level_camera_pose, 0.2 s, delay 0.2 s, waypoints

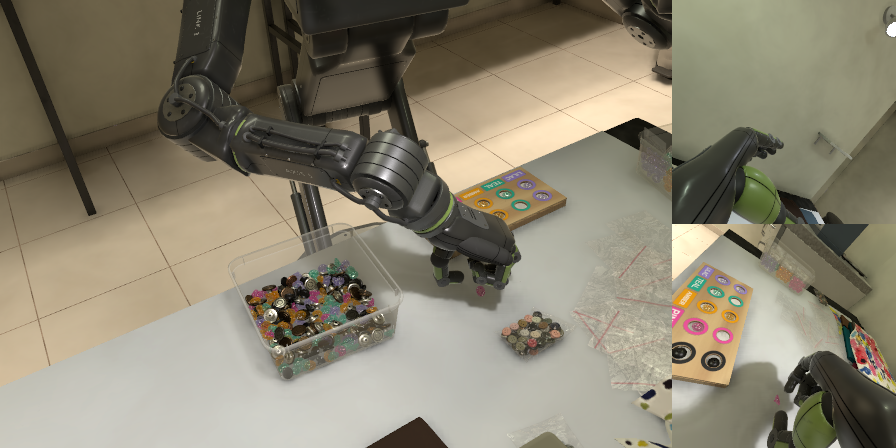R 122 580 588, -1 100 0, 99 1 12, 12, tips 17 28 107, 18 66 108, 6 43 74, -10 40 65, -22 40 58. L 293 212 619, -79 11 -60, -57 22 79, 96, tips 15 12 123, 21 -106 124, 4 -106 125, -13 -107 122, -28 -104 102. Camera 602, -5 62 78, 100 9 0
R530645397499600500599501512012t500500500i500500500m500500500r500500500l500500500 L573553405421511440443522579096t500500500i500500500m500500500r500500500l500500500

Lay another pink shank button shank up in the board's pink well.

R530645396499600500599501513013i500501500m500499500r500501501l501499502
